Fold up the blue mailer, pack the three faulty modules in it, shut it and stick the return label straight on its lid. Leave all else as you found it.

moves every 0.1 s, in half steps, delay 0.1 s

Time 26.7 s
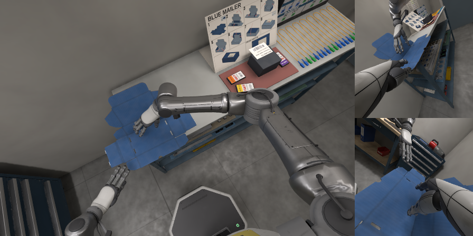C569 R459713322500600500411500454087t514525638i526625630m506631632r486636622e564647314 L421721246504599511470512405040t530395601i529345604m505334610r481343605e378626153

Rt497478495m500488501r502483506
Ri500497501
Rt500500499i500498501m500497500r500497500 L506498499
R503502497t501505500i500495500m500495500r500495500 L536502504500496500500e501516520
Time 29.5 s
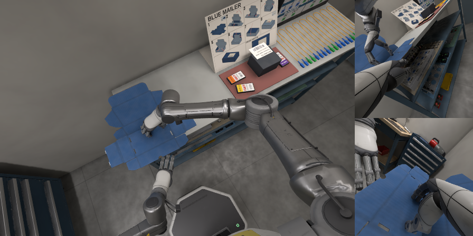C569 R461721319499600500410499456060t512513634i525588635m506588635r489589631e565652311 L475738263501599510488510401040t530395601i529345604m505334610r481345608e403671182

Ri501501500 Lr500497496
Rm500501501
Ri500501500
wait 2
L500478498e490490509
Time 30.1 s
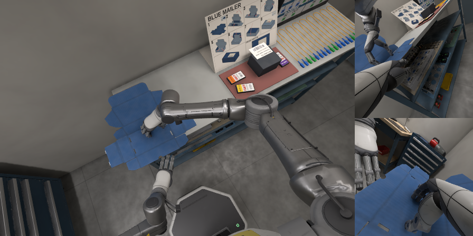C569 R461721319500600500410500456060t512513634i525589635m506588635r489589631e565652311 L475738263501599510488510401040t530395601i529345604m505334610r481345608e403671181

Rm501502501 L500460498e484482512
L499454504e483482516
Ri500499500 L497456513m499499499r500497496e484482520
Rt500501500 L493456520r499496494
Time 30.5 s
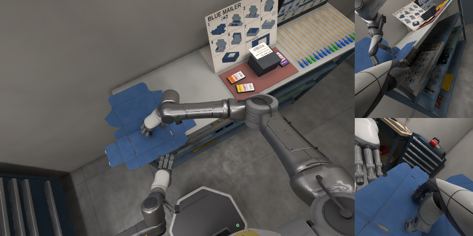C569 R461721319500600500410500456060t512513634i525589635m507588635r489589631e565652311 L475731263501600510488510401039t530395601i529345604m506336612r482348611e400668183

L488458528m498498498r499495493
Rm500502500 L484466535r499494491
Rt500501499 L483474539m498496494r498493490
L481482542m498496494r497492489
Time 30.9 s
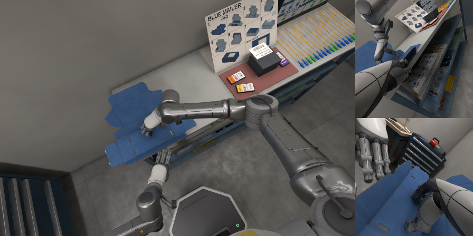C569 R461721319500600500410500456060t512513634i525589635m507589635r489589631e565652311 L472724269501600510488510401039t530395601i529345604m506336613r483349612e397664188

L481488542m498495494r497492488
L482494537m497498497r496492487e494484524
L483500533r496492487e495488522
L484506529m498499498r496495491e500494516
